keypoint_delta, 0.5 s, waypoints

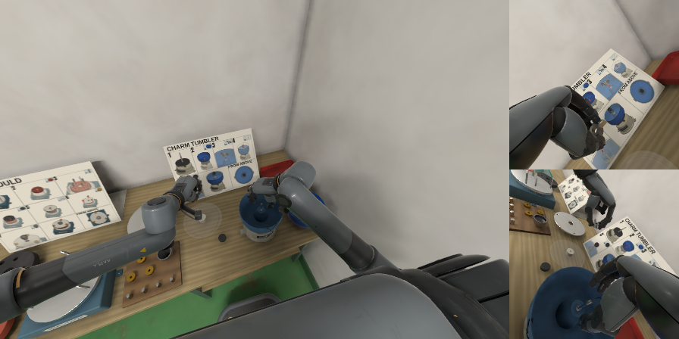R 26 555 327, 1 100 0, -87 1 49, 47, tips 17 15 124, 26 78 125, 6 79 124, -13 40 67. L -223 547 365, 0 94 34, -5 33 -94, 14, tips 17 -30 123, 25 -62 124, 6 -60 124, -13 -42 57. Base. Head -14 49. Camera 770, 0 75 66, 100 0 0

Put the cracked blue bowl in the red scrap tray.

R498569502494501502502500497t500500500i500500500m500500500r500500500 L500500500500495514499505487t501490497i500505498m500505498r500501501 B500500500
